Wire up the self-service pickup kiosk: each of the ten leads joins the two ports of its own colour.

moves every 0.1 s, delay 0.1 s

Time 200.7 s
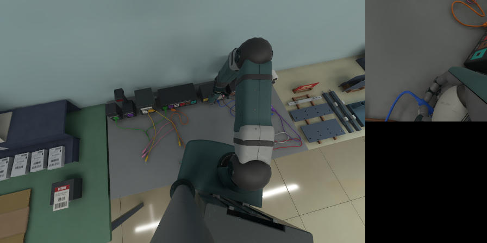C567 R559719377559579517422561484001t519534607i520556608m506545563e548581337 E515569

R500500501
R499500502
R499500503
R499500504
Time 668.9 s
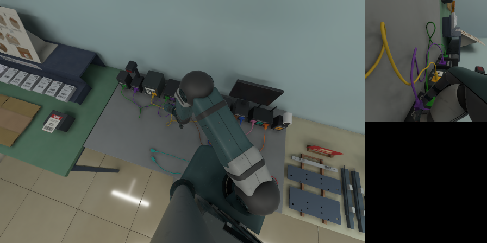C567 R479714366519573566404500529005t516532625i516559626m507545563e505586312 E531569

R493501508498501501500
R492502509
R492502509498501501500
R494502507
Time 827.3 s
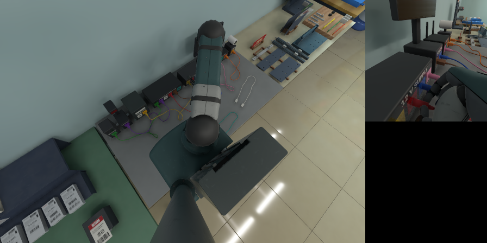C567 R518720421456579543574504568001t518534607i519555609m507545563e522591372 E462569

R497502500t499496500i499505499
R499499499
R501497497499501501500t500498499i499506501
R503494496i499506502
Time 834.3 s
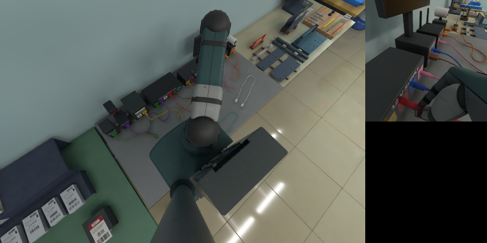C567 R520716417454583531576519562000t515539624i516553626m506544571e523581369 E462569

Rm500500497
Rt502517493i503483492m500500497
Ri503482491m500500497
Rt503517493m500500497
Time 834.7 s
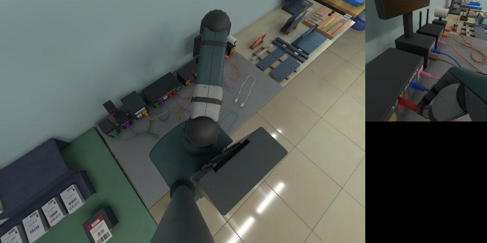C567 R520716417454583531576519562000t514543623i517550625m507544567e523581369 E462569

R499502500500499500500m500500497
R498502501m500501498
R498502501t503512495i503485494
R497502502t503507498i502491497m500501500
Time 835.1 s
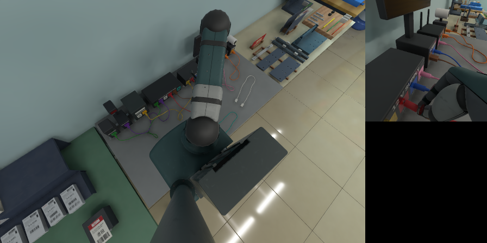C567 R520716417454583531576519563000t514543623i517551625m507544564e522581369 E462569

R496502504500499500500t502503499i500494498m500500502
R494502506t501504499i498493497m500499503
R494503505t502504499i500494498m500499504
R494504505500499500500
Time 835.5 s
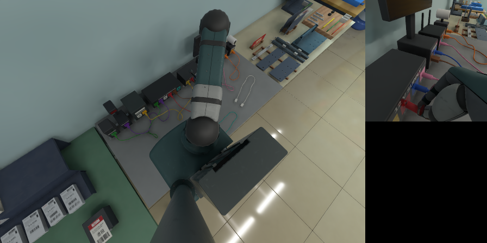C567 R519715419454583531575518563000t512543623i517551625m507544566e522581369 E462569

R494504506i501494498m500500502
R494505505500499500500t505505499i500493497
R494505503t507506499i501492497
R495505503t508507498i502490496m500500499
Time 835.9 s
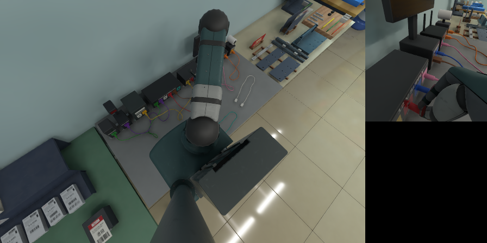C567 R518715420454583530575518564000t508543623i517551625m507544568e521581369 E462569

R498506505
R499505506t508508497i502488495
R497505505t508510497i502487495m500500499
R496505504t508512496i502487494
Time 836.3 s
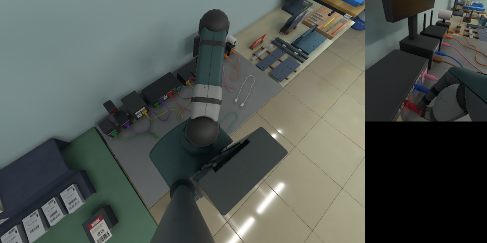C567 R518715420454583530575518564000t508543623i517550625m507544567e521581370 E462569

hold
Rt509513495i502485493m500501498
Rt509514495i502484493
Rt509516494i503483492m500500498
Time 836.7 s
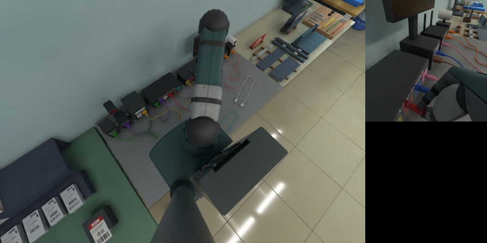C567 R518715420454583530575518564000t507543622i517551625m507544566e521581369 E462569

Ri504482492
Rt510518494i504481491m500500498
R496505504
R495505504
R495506505
R494506506500499500500
R494506507
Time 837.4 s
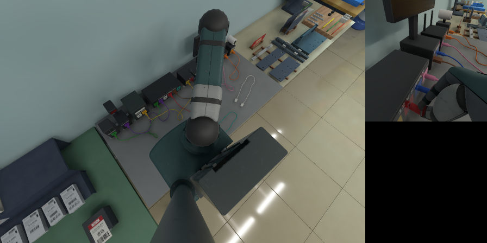C567 R518715420453583530574518564000t507543623i517551625m507545563e520581370 E462569

R493506508
R493506508
R493506508
R492506508500499500500
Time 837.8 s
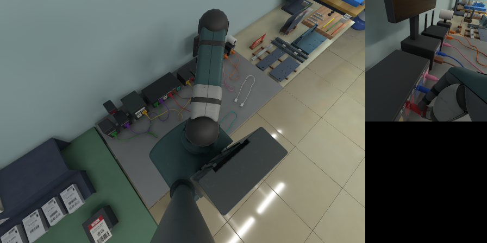C567 R517715421453583529574519565000t505544622i517551625m507545563e520581370 E462569

R491506506
R492507506
R495507508
hold
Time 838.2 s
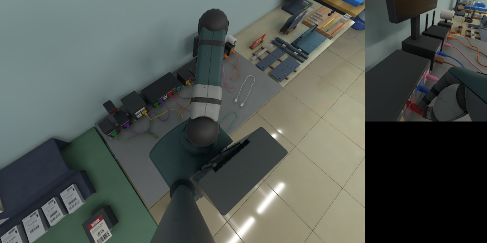C567 R517714421453584529574519565000t504544622i517551625m507545563e520580370 E462569

hold
R493507507
hold
hold
hold
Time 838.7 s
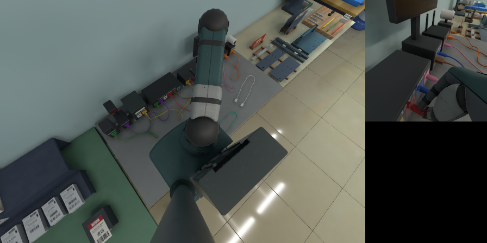C567 R517714421454584529574519565000t504544622i517550625m507545563e520580370 E462569

hold
hold
R492507507
hold
R492507508
hold
R491507508
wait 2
R490508507
R490508507501499500500
R492508508t514514495i503483492
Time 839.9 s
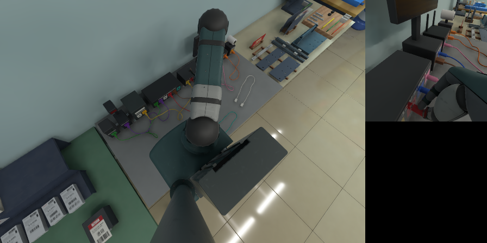C567 R517714421453584528574519565000t502544622i517551625m507545563e520580370 E462569

R494508509501500501500t514509498i502488495
R493508509t514507499i502490496m500500502
R492508508t514509499
R492508507t515510498i502489495m500500502
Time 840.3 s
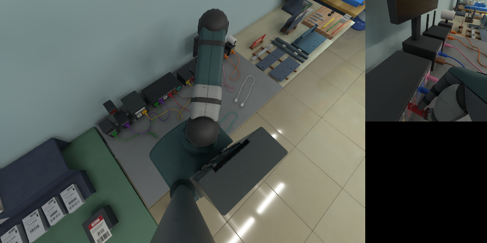C567 R517714422453584529574519565000t501543621i517550625m507545564e520580370 E462569

hold
R492508507t515512497i502487494
Rt515510498i502489495
R493508506t515504501i501494498
R496508502501500500500m500499502
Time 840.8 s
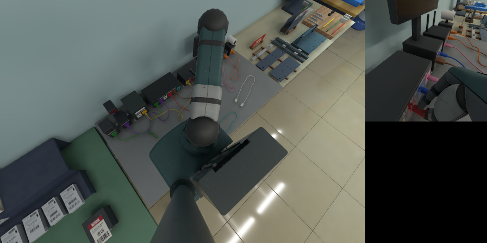C567 R517714422453584529574519565000t501543621i517550625m507545565e520580370 E462569

R499508498501501500500t513504501
Rt512501501i500498499m500499503
Rt510494502i499505500m500500505
Rt508490502i499510500m500500506
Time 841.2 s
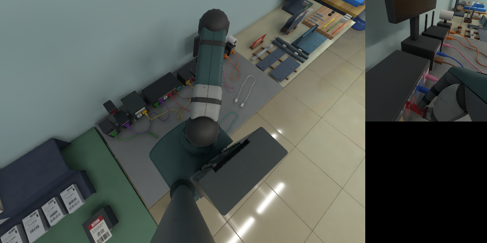C567 R518715420454584530574518565000t505543622i517551625m507543568e521580369 E462569

Rt508488503i498510500m500500505
Rt510489503i498509501
Rt507494501i499506500
R501499499t503499500i500501500
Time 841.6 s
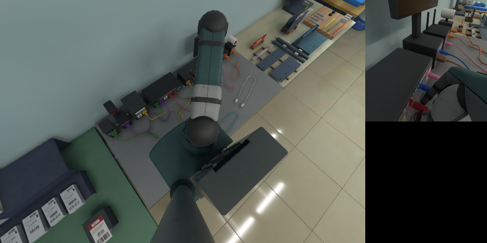C567 R517716420453583530574518565007t515531625i515562625m507543574e521582369 E462569

Rt499501500i500499500
Rt498502500i500498500
hold
R501497499
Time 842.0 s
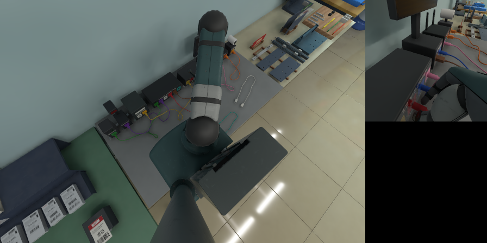C567 R518716420453583530574518565007t516531625i515562625m507543574e521582369 E462569

R503494498500501500500
R505492497
R506491496500502500500
R508487494500502500500
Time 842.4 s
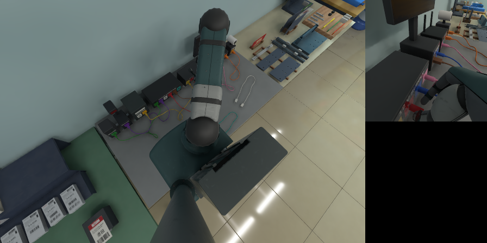C567 R519714419454583530575518564006t515532625i515562625m507543574e521580368 E462569

R509484492500503500500
R510484492
R509485492500502500500
R508487493500502500500
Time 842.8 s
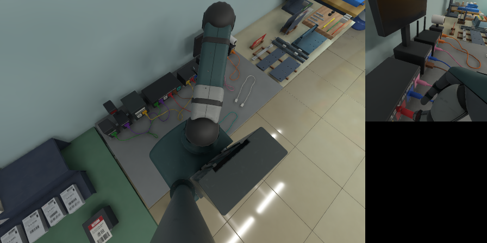C567 R523707416455583532577518561006t515532625i515562625m507543574e523574365 E462569

R507489494500502500500
R504494496
hold
R500500500
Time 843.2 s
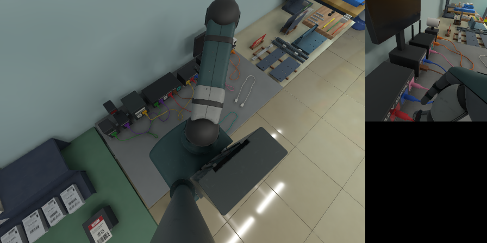C567 R525704414455583533578518560006t515532625i515562625m507543574e525570363 E462569

hold
R500500500t500497500i500503500
R499504501
R498509501i500502500
R497512501500499500500
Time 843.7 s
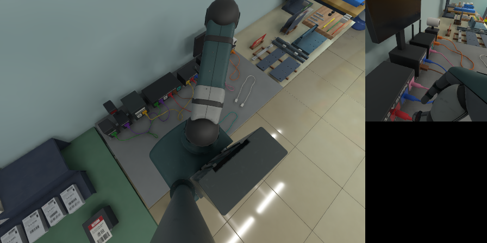C567 R525705414455583533578518560009t515529625i515564625m507543574e525570363 E462569

R496514501
R494516502500499500500
R493517503500498500500
R494514504
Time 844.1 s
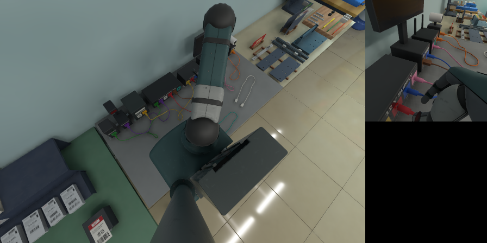C567 R523711415455583532577518561010t515529625i515564625m507543574e524575366 E462569

R495511503500499500500
R495509503500499500500
R496508503
hold
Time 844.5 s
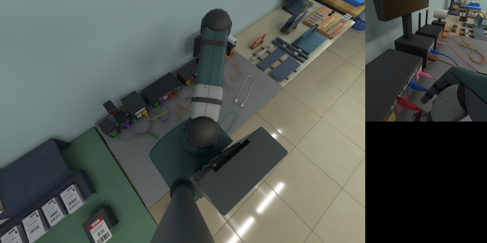C567 R520715416454583531576518562010t515529625i515564625m507543574e523580368 E462569

hold
hold
Rt500507500i500496500
hold
Rt500506499i500496500
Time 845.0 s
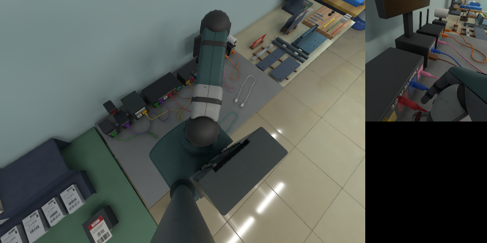C567 R520716417454583531576518563008t515530625i515563625m507543574e523581369 E462569

Rt500506499i501495500
R499500500t500505500
Ri501495500
Rt500498500i500495500
